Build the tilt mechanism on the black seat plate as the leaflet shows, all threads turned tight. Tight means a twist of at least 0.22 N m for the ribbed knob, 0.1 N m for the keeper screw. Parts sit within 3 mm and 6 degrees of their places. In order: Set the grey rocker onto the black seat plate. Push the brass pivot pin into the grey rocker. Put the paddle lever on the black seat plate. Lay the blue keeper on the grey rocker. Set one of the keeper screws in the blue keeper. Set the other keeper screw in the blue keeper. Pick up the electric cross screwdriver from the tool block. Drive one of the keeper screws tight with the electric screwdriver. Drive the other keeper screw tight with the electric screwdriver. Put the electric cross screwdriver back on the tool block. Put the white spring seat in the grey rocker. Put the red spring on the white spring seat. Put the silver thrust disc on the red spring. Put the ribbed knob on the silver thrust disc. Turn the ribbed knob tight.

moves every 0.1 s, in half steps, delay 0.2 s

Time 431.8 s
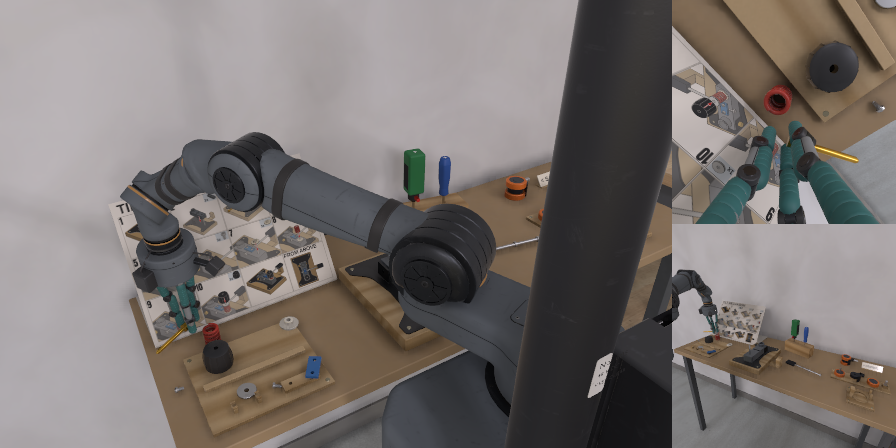C531 R419677458499599511542510410019e465582422

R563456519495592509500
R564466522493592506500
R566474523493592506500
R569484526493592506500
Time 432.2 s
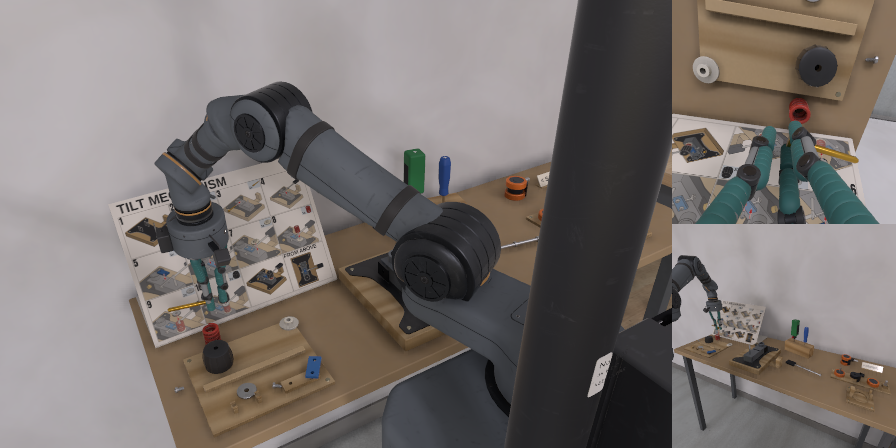C531 R432667463498600508473507404019e474566426

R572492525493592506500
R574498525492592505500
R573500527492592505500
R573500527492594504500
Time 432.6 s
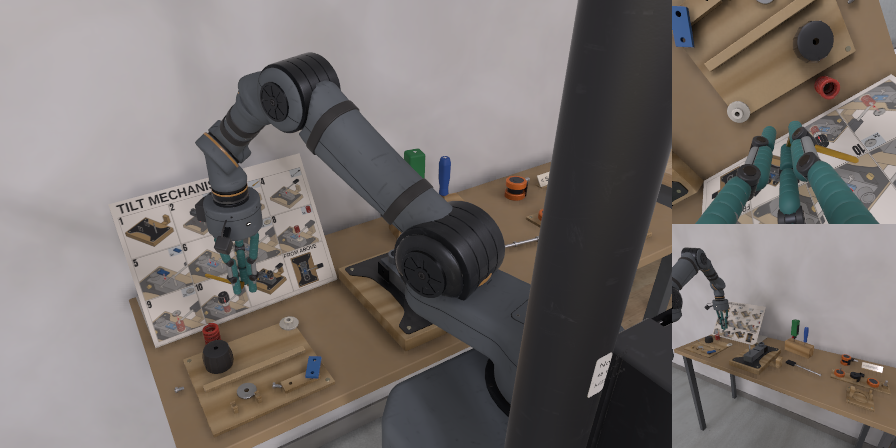C531 R448664468497600505418500443019e484557430

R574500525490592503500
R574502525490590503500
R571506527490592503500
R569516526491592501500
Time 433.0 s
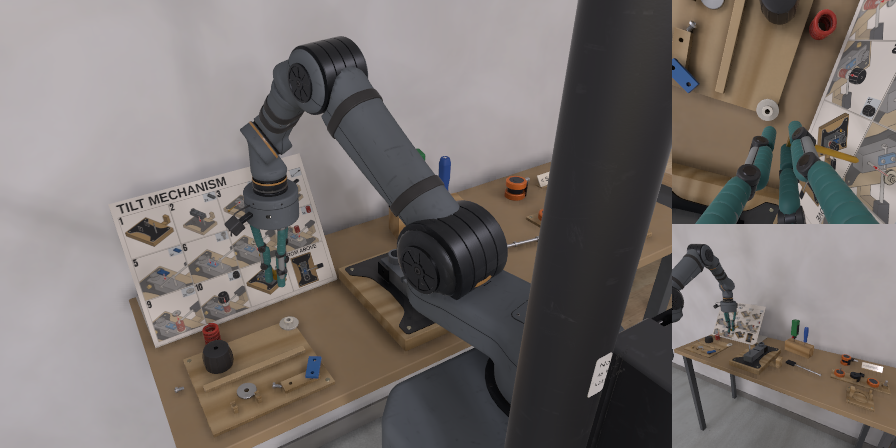C531 R464664474495600500401495510019e493554435

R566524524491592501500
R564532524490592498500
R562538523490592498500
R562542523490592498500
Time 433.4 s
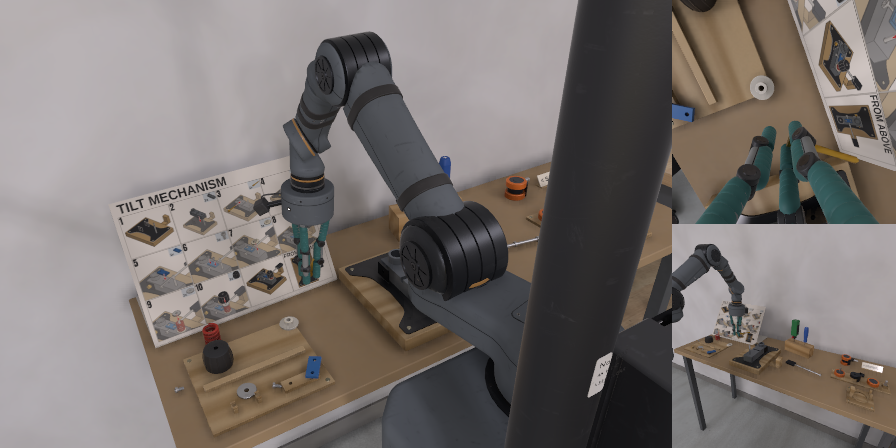C531 R478668479493600497430497572019e502554441

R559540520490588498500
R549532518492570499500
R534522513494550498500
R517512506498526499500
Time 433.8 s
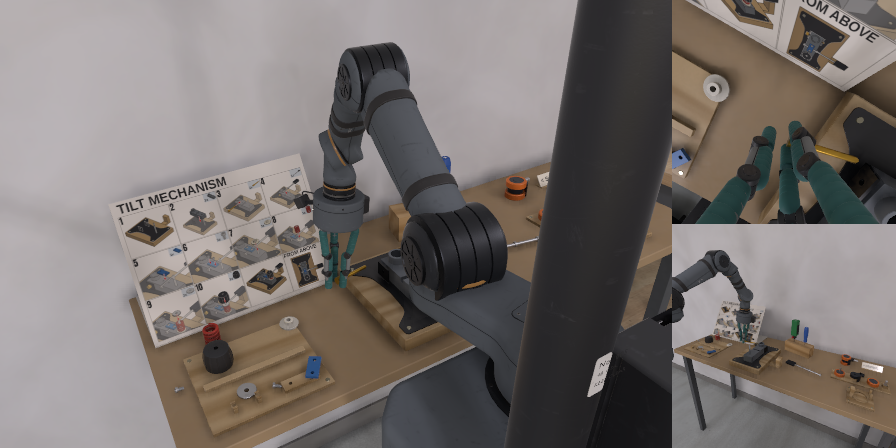C531 R491677484491599494489505599019e510559449

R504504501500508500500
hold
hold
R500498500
